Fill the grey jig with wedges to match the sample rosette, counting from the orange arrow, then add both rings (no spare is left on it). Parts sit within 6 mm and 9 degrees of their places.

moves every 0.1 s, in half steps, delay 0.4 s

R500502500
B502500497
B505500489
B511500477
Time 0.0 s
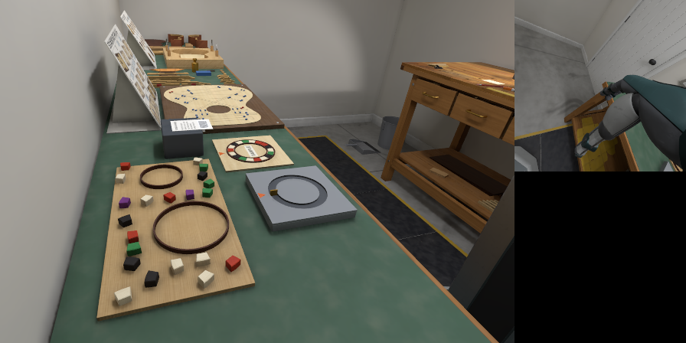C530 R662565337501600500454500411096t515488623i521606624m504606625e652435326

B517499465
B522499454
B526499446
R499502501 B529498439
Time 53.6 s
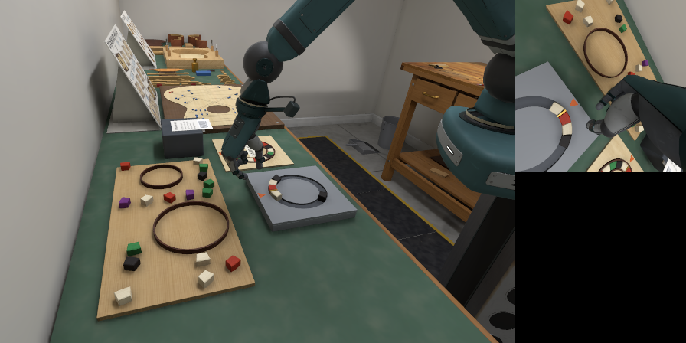C530 R502590399534590526417542464014t515526624i515567625m507544574e572472403

R462516516464560535500
R471522513467548529500
R480526509478532520500
R489530506486516512500
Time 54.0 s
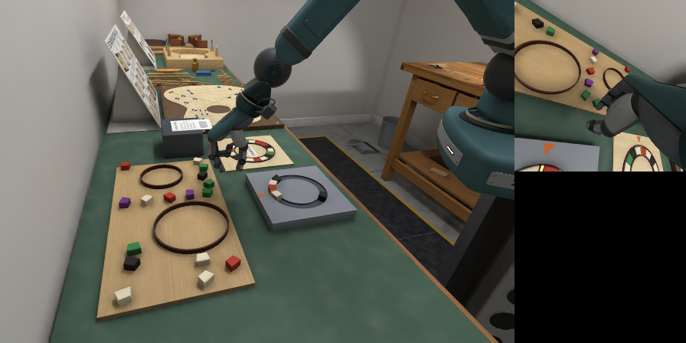C530 R489590401512599490402513513014t515526624i515567625m507544574e573471406

R496520504494508506500
hold
hold
R500502500
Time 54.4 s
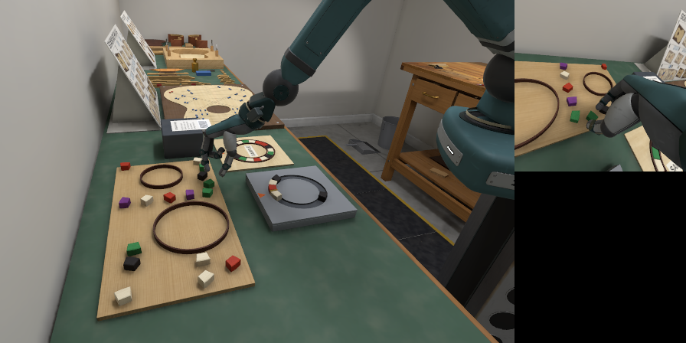C530 R481593403484593468411501546014t515526624i515567625m507544574e570475408

R499504499
R494512500
R487522502501498499500
R490526502
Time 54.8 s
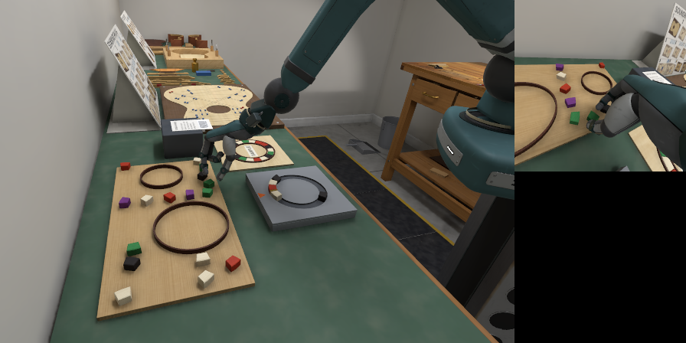C530 R481595403481592466413500549014t515526624i515567625m507544574e568477408

R497522500
R501514501
R500510500t500505500i500495500
hold
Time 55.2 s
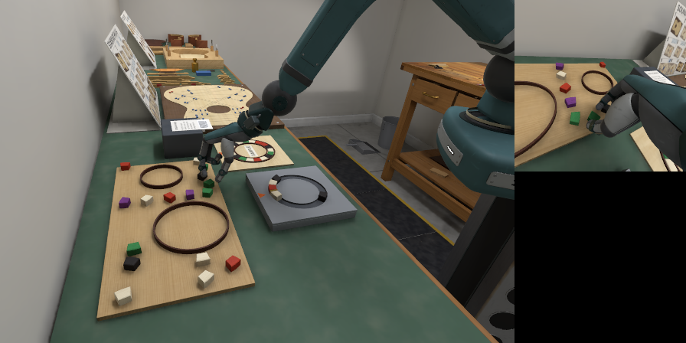C530 R479598403481592466413500548014t515526624i515567625m507544574e566479409

Rt500505500i500495500
Rt500504500i500495500
R501502501t500504500i501495500
Rt500503499i500496499
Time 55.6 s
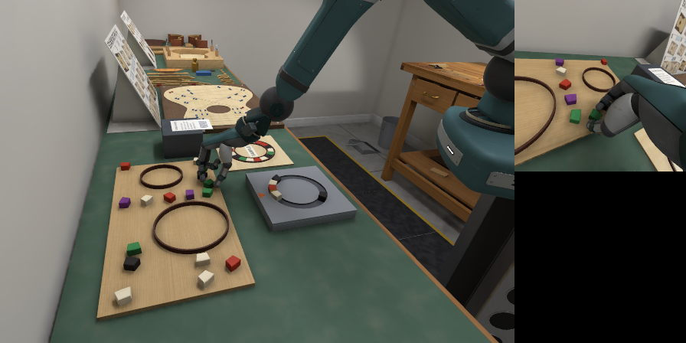C530 R479601403482592466412500548013t515527624i515566625m507544574e565481409

Rt501506498i501494498m500500497
hold
Rt500508498i501492498m500500497
Rm500500497
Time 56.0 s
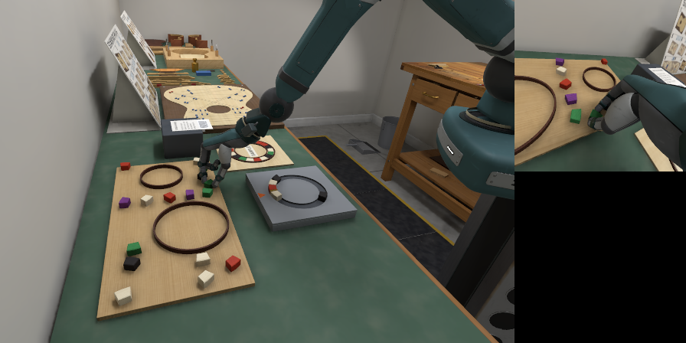C530 R479601403482592466412500548006t515531625i515562626m507544574e565481409

R500498500m500500497
R500484500501498499500
R503466500506494497500m500500497
R514456497517478488500
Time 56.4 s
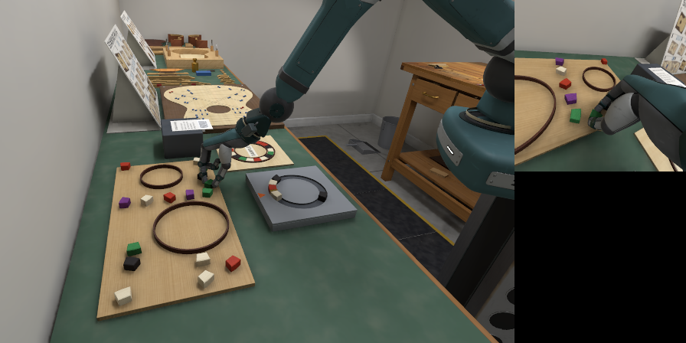C530 R479601403482592466412500548005t515532624i516561626m507544571e565481409

R527458492529460478500
R538470489539444471500t501508499m500501498
R548482488542432465500
R552492486540424464500
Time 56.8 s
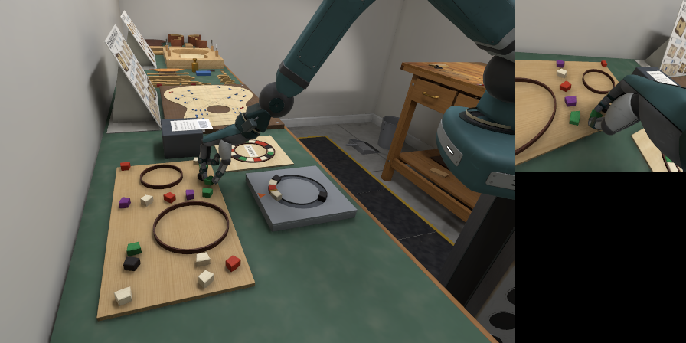C530 R479597403483593468411500546005t515532624i515560626m507544568e567479408

R552498486536420465500
R555502486532418464500
R555504486527416463500
R558506486523414464500
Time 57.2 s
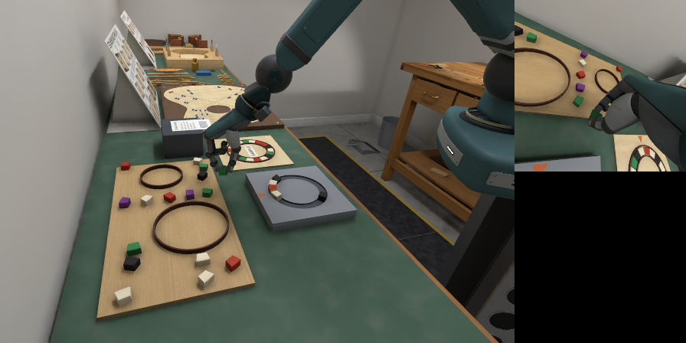C530 R488590403511599492401511511006t515532625i515560626m507545565e572472407

R559506487518412464500
R562506490513410463500
R563506492508410463500t502508498
R565506493502412463500
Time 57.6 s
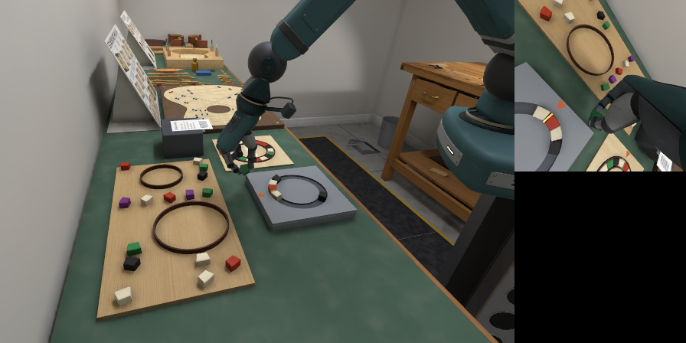C530 R501590401529591529417539459006t515532625i515560626m507545565e573471404

R564504494498412462500
R564502497493412461500
R564502497488416461500
R562502499484418459500
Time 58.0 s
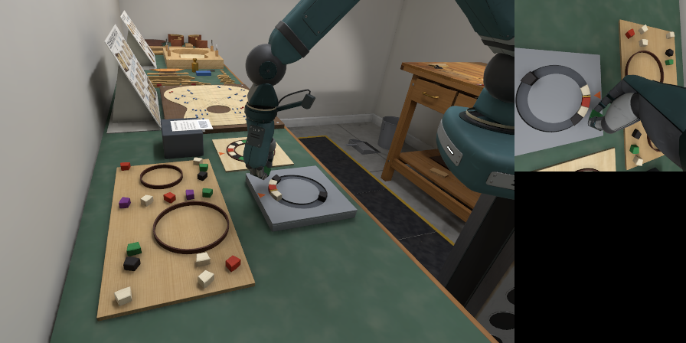C530 R513590400521580556471560426006t515532625i515560626m507545565e573472400

R562502501478420459500
R561504503474422458500
R559504501471428458500
R551508502469438462500
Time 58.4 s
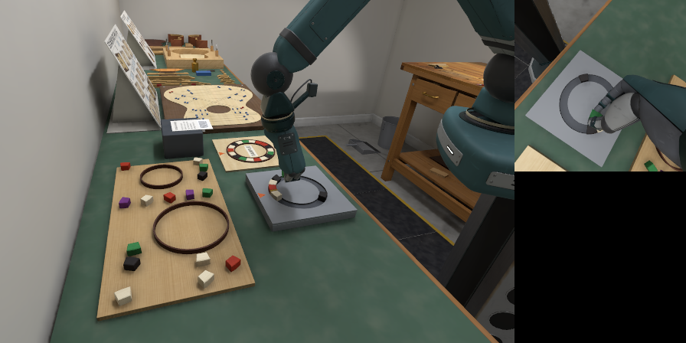C530 R526590399504579561538555426006t515532625i515560626m507545565e573472397

R542512502472450468500
R528516502480466475500
R516520501487482485500
R507514501494492494500
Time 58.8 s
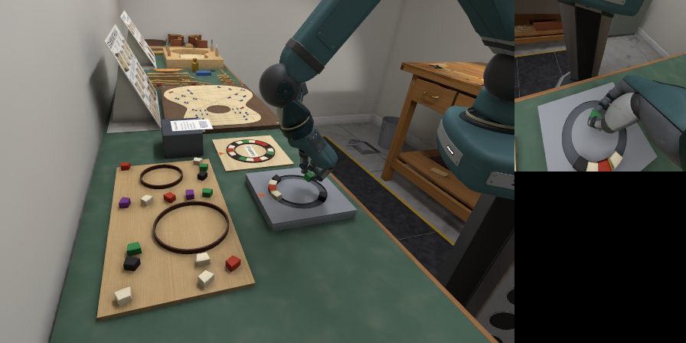C530 R541590399498591542589520460006t515532625i515560626m507545565e572473396

hold
hold
hold
R500508500504504498500
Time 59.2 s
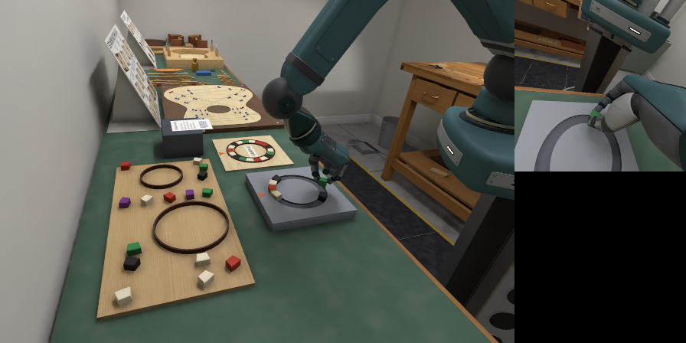C530 R546593399504596529598502479006t515532625i515560626m507545565e570475395

R501512499506506497500
R501514499
R501514499
R501512493503500500500
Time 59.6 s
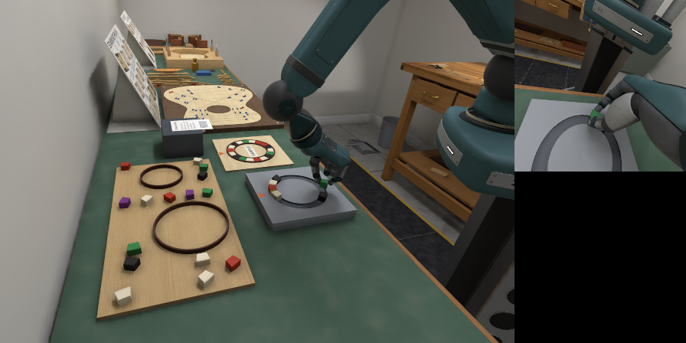C530 R546593399504596529598502480006t515532625i515560626m507545565e570475395

R500508486504500498500
R497504483506500497500
R497502483506500500500
R497502483506500500500
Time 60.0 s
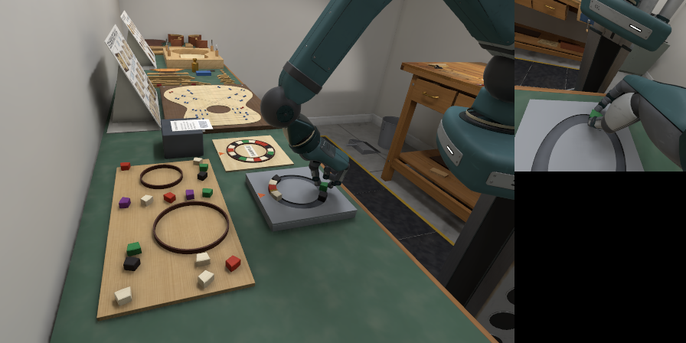C530 R547596399506595531597501477006t515532625i515560626m507545565e569478395

R495502485504500498500
R497504492
R500506497
R500510500
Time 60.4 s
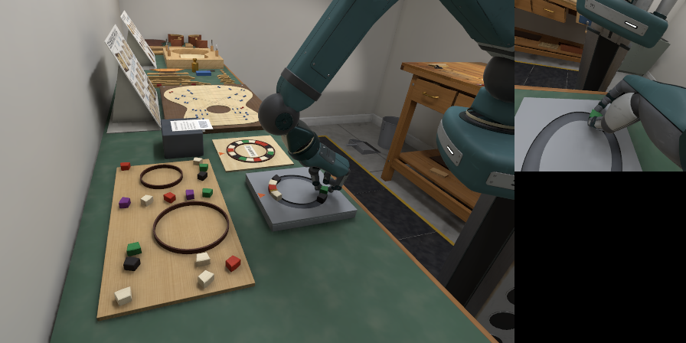C530 R546596395507594535597501477006t515532625i515560626m507545565e568479392

R499512501t501506498i501495498
Rt500502499i500498499
Rt500499500i500501500
Rt500497500i500503500
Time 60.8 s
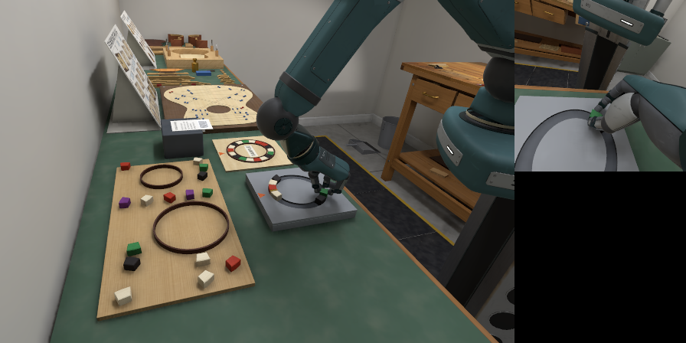C530 R546597393508593537597501477006t515532625i515560626m507545565e567481390

Rt500495500i499505500
R500502500501500499500t500494500i499506500m500500502
Rt500497500i500503500m500499507
hold
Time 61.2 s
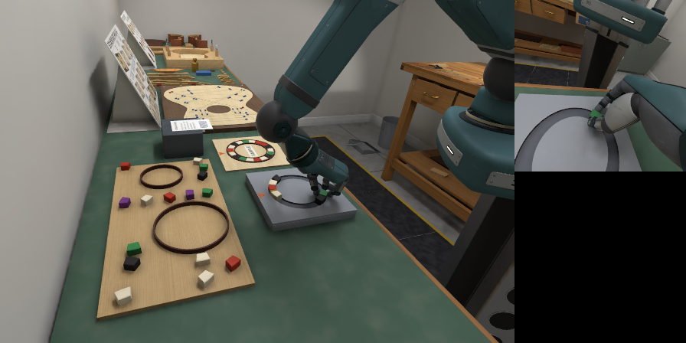C530 R546598393508593536597501477007t515531625i515561626m507545565e566482390

Rt500501500m499501504
Rm499500502
Rm500500502
hold
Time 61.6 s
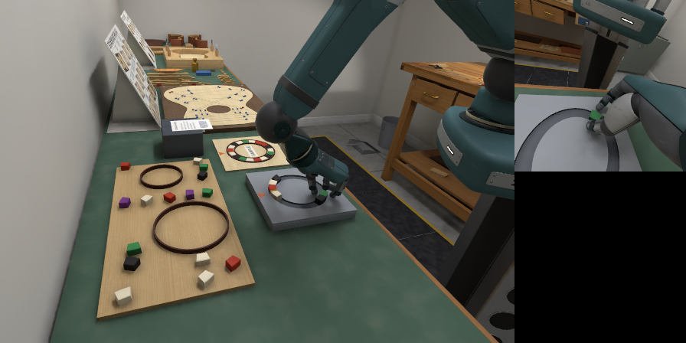C530 R546598393509593537597500477015t515526625i515567626m507545567e566482390

Rm500500502
R500500500t500496500i500504500
R500484500501502501500
R496470496503504506500
R483468483512514517500
R468474467522526526500
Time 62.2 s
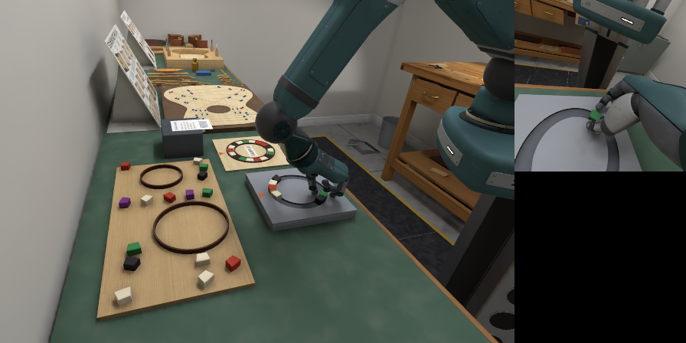C530 R546598393509593537597500477014t515526625i515567626m507544573e566482390

R451484453526538536500
R442494448526548542500
R438500446524554545500
R438504446519560543500
